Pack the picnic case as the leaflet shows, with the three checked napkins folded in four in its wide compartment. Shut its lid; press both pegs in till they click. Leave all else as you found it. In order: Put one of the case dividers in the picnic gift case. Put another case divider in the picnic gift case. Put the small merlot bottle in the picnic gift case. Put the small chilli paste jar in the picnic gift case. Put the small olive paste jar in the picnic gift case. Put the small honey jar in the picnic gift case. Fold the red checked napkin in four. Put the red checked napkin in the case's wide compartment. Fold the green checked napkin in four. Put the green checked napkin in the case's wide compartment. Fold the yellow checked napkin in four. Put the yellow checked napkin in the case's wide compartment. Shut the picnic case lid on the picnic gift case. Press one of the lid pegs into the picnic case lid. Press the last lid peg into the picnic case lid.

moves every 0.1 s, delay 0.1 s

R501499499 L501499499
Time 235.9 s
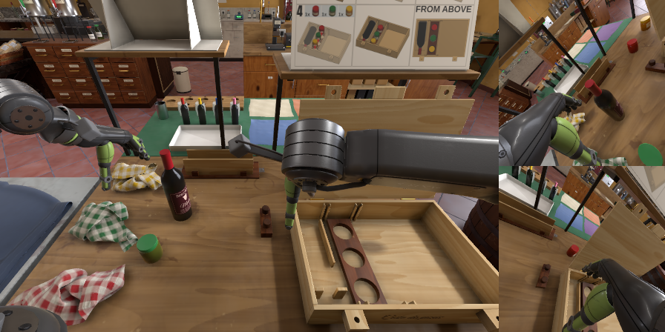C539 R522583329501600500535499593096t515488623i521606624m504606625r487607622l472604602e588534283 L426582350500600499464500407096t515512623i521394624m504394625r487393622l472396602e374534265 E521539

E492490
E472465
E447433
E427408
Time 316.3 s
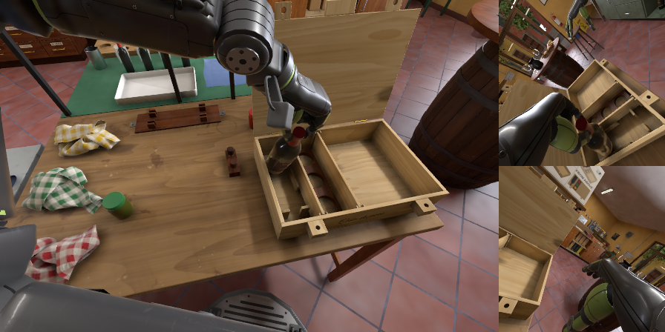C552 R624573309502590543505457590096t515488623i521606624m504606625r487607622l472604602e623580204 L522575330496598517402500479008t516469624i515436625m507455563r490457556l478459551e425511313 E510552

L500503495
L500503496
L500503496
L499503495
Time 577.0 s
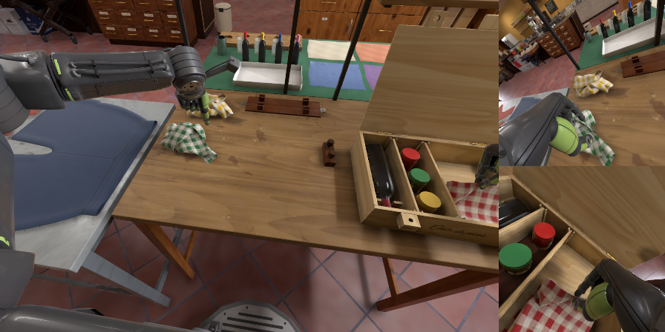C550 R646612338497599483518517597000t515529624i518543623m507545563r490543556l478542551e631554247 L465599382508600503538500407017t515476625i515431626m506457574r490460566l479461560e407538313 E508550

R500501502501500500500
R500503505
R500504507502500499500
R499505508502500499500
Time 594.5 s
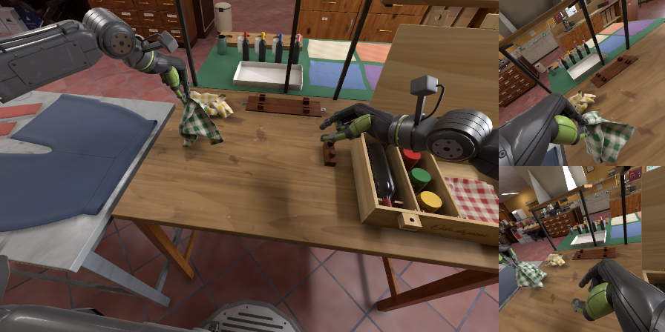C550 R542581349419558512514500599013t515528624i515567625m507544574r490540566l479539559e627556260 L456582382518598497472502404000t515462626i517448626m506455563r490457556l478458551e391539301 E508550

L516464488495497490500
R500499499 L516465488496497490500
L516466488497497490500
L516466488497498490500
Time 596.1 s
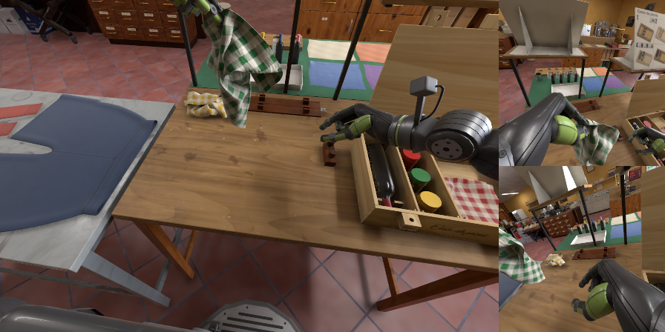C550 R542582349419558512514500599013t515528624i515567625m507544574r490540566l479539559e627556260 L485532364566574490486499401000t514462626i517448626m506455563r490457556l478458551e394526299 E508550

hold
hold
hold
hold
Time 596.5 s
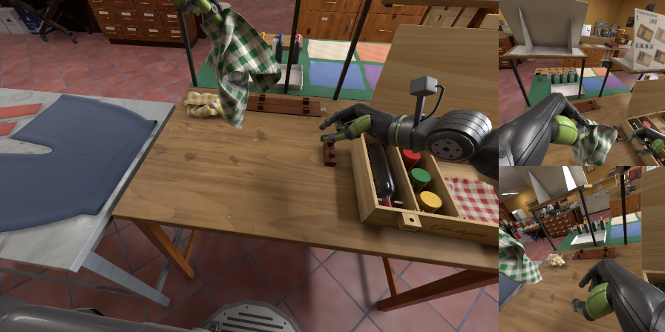C550 R542582349419558512514500599013t515528624i515567625m507544574r490540566l479539559e627556260 L485532364566574490486499401000t514462626i517448626m506455563r490457556l478458551e394525299 E508550

hold
hold
hold
hold
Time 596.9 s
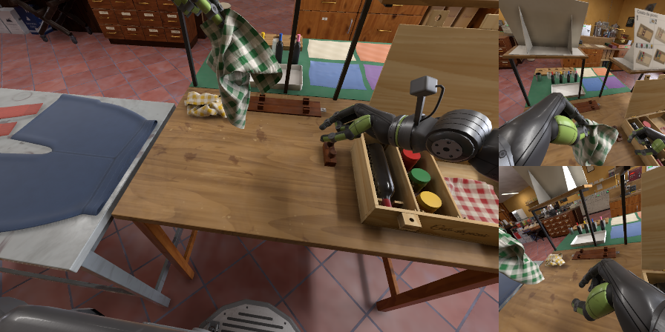C550 R542582349419558512514500599013t515528624i515567625m507544574r490540566l479539559e627556260 L485532364566574490486499401000t514462626i517448626m506455563r490457556l478458551e394525299 E508550

hold
hold
hold
hold
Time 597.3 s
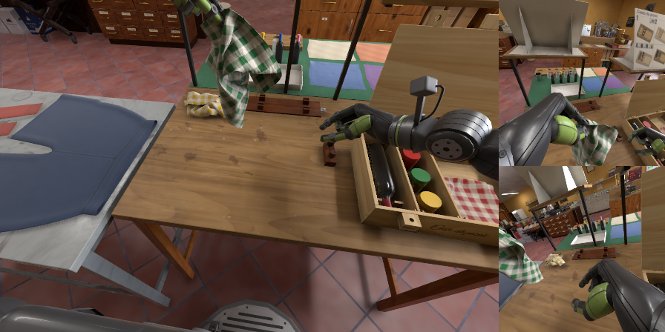C550 R542582349419558512514500599013t515528624i515567625m507544574r490540566l479539559e627556260 L485532364566574490486499401000t514462626i517448626m506455563r490457556l478458551e394525299 E508550

hold
hold
hold
R497500499500499500500 L500499498500503500500
R494501498500497501500 L500499496500506500500
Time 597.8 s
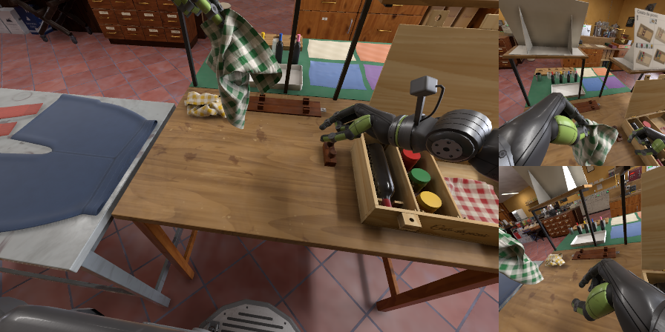C550 R542582349419558512514500599013t515528624i515567625m507544574r490540566l479539559e627556260 L485532364566574490486499401000t514462626i517448626m506455563r490457556l478458551e394525299 E508550

R491502498500496502500 L501501494500508500500
R489502499500495503500 L501501493500510500500
R488503498500494503500 L500500492500511500500
R487503498500494503500 L501501492501513500500
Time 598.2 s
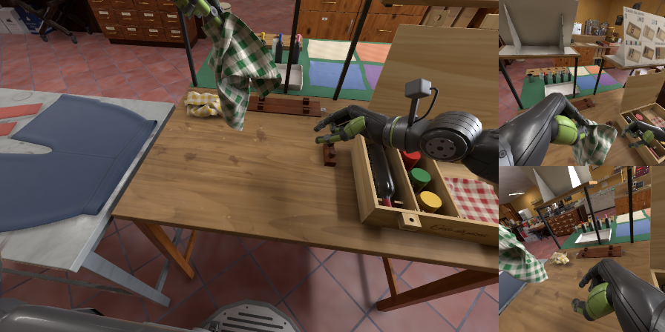C550 R538583348417555507509501600013t515528624i515567625m507544574r490540566l479539559e626557262 L485532362565574482475499403000t514462626i517448626m506455563r490457556l478458551e394527301 E508550

R486503498500494503500 L501501491501514499500
R486503498500493504500 L501501491500513499500
R486503498500493504500 L501501491500513500500
R486504498499494503500 L502501491500514500500
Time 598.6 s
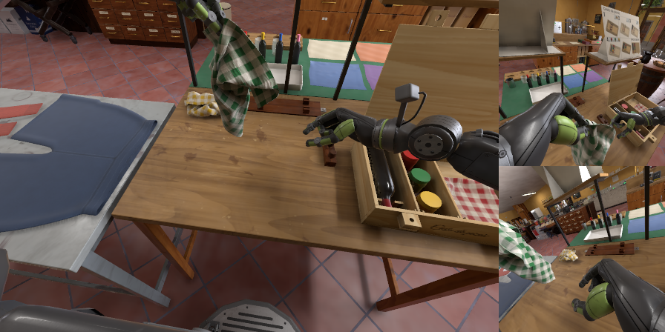C550 R532584347414551498499501600013t515528624i515567625m507544574r490540566l479539559e624559266 L486533358560574470456500410000t514462626i517448626m506455563r490457556l478458551e395531303 E508550

R486504498499494503500 L502501491500513500500e507501506
R486503498500493504500 L502501491500513500500
R485504498500493504500 L501501491500513500500
R486504498500494503500 L501502491500513500500
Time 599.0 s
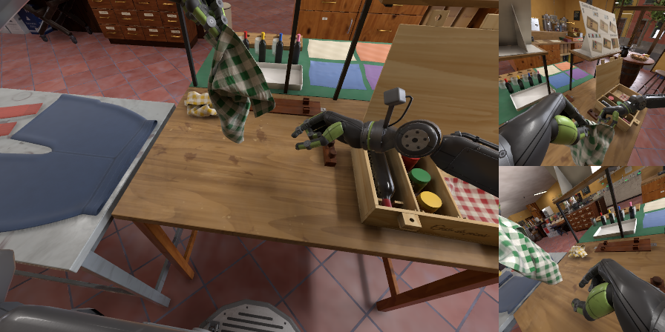C550 R526586347412546489488502599013t515528624i515567625m507544574r490540566l479539559e621564269 L486534354553574459439500421000t514462626i517448626m506455563r490457556l478458551e398532305 E508550

R486503498500494503500 L502501491500514500500
R486503498500493503500 L502501491500514500500
R486504498499493504500 L502501490500513500500
R485504498499493504500 L502501490500513500500
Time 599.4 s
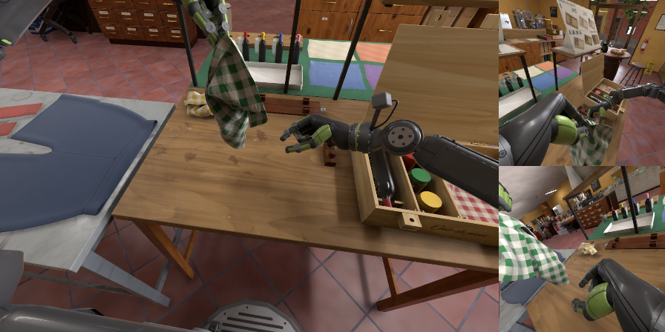C550 R520588346412542480479501598013t515528624i515567625m507544574r490540566l479539559e617571273 L487535351544574449424500435000t514462626i517448626m506455563r490457556l478458551e402534309 E508550

R485503498500494503500 L502501491500513500500
R486503498500494503500 L502501491500513500500
R488503498500494503500e490509508 L502501491500512501500
R490502499500495503500 L502501492500510501500
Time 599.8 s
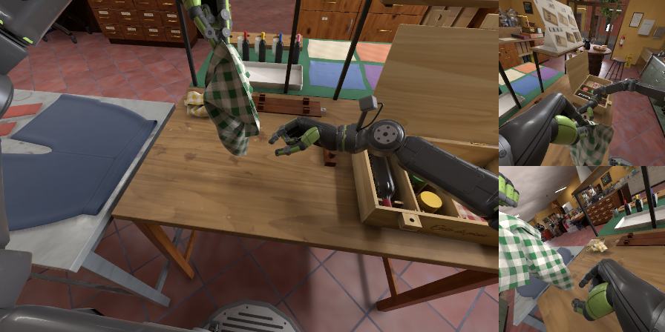C550 R513590345412537471469501595013t515528624i515567625m507544574r490540566l479539559e612577277 L487536347533574441413500451000t514462626i517448626m506455563r490457556l478458551e407535312 E508550

R492501499500497502500 L501500494500508500500
R495501498500498501500 L501499496500505500500e505497501
R497500498 L501499497500502500500
L500499498
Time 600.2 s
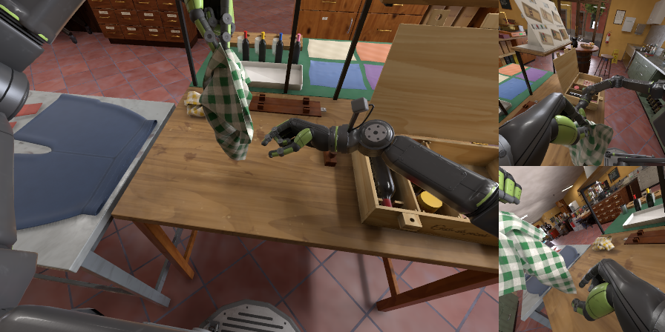C550 R510591345413535466463500593013t515528624i515567625m507544574r490540566l479539559e609579279 L487536344525574437407499462000t514462625i517448626m506455563r490457556l478458551e410534313 E508550

hold
hold
hold
hold
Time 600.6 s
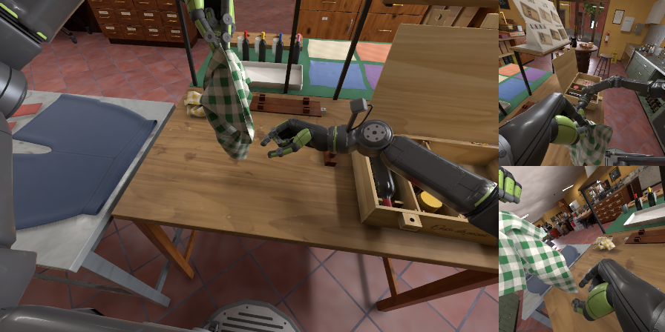C550 R510591345413535465463500593013t515528624i515567625m507544574r490540566l479539559e609579279 L487536344525574437407499463000t514462625i517448626m506455563r490457556l478458551e410534313 E508550

hold
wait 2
R498500502500499500500
R496500504500497500500
R492501507500495500500
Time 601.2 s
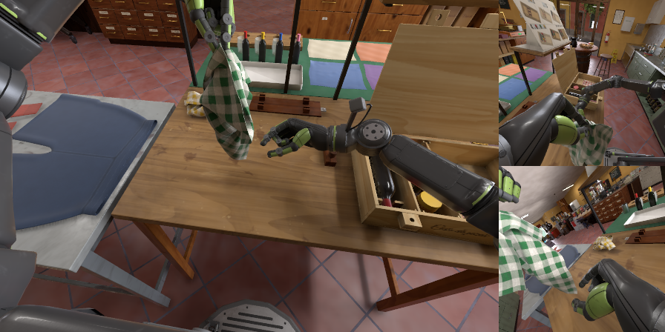C550 R509591345413535464462500592013t515528624i515567625m507544574r490540566l479539559e608579280 L487536344525574437407499462000t514462625i517448626m506455563r490457556l478458551e410534313 E508550

R489502509500493500500
R486503509500492500500
R486504507500492500500
R486504503500493500500
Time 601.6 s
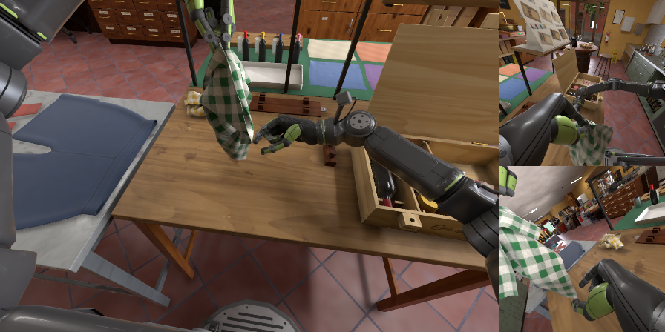C550 R504592349418535455452500588013t515528624i515567625m507544574r490540566l479539559e601582286 L487536344525574437407499462000t514462625i517448626m506455563r490457556l478458551e410534313 E508550

R486504500500496500500
R486504496
R487504493
R488503490
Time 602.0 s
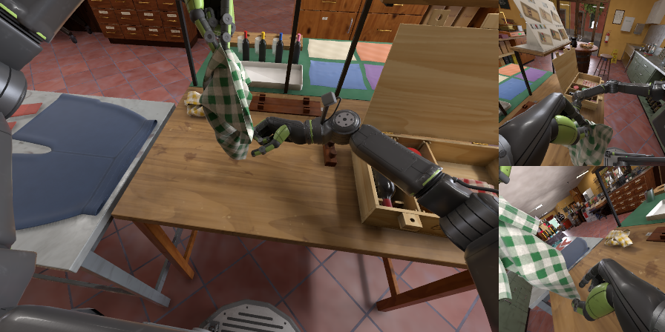C550 R498595349420534451448501585013t515528624i515567625m507544574r490540566l479539559e594583290 L487536344525574437407499462000t514462625i517448626m506455563r490457556l478458551e411534313 E508550

R490504489
R493503491
R496501494
hold
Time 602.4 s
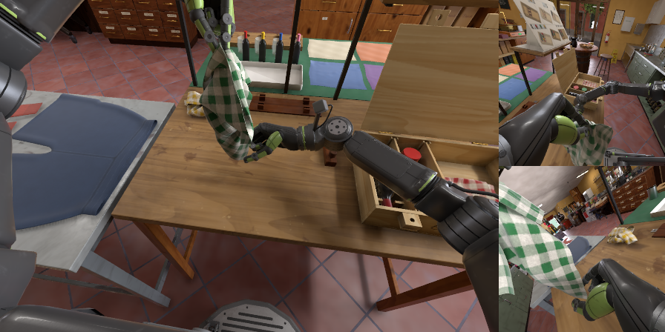C550 R494596345420534451448501585013t515528624i515567625m507544574r490540566l479539559e594585289 L487536344525574437407499462000t514462625i517448626m506455563r490457556l478458551e410534313 E508550

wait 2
Rt500505500i500495500
hold
Rt500505500i500495500
Rt500504500i500495500
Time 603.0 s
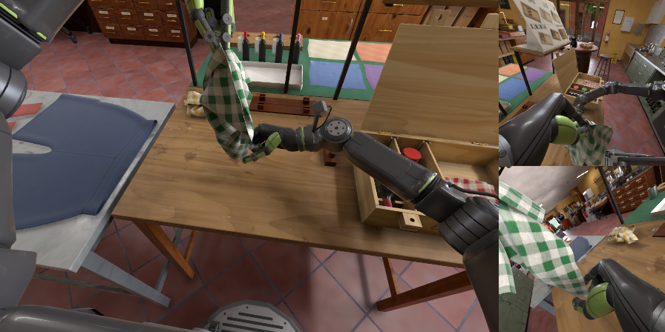C550 R494597345420534451448501585008t515531624i515563625m507544574r490540566l479539559e594585289 L487536344525574437407499462000t514462625i517448626m506455563r490457556l478458551e411534313 E508550

Rt500504500i500495500
Rt500504500i501495500
Rt500504500i501494500
Rt500504500i501495500
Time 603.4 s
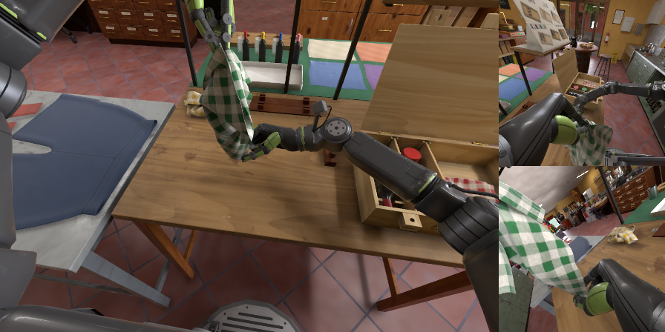C550 R494597345420534451448501585000t515536624i516558626m507544574r490540566l479539559e594585289 L487536344525574437407499462000t514462625i517448626m506455563r490457556l478458551e411534313 E508550

Rt500504500i500494500
Rt500505500i501494499
Rt500505500i501494498
Rt500507499i501494498
